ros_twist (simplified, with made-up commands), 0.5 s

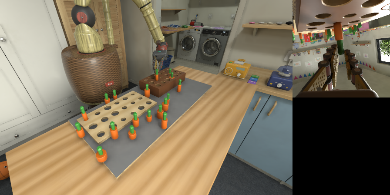R 440 203 139, 56 -80 -21, 83 54 12, 14. Camera 933 -354 419, -61 57 -55, 69 72 -2

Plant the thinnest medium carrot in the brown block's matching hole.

twist: {linear: {x: 0.002, y: 0.001, z: -0.024}, angular: {x: 0.00, y: 0.00, z: 0.00}}
gripper: {position: 0.000}
